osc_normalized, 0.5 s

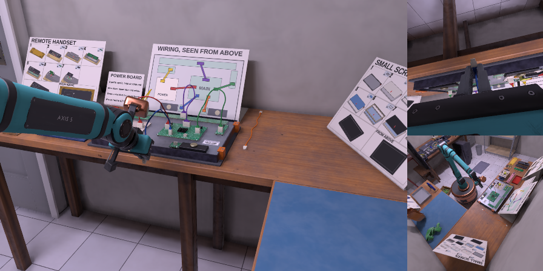R 625 54 841, 65 9 -75, -15 99 0, 11. Base. Camera -105 -508 1347, 81 40 -44, 44 -90 -1

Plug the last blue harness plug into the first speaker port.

[0.303, 0.317, 0.349, -0.014, 0.118, -0.004, 1.00, 0.000, 0.000, 0.000]
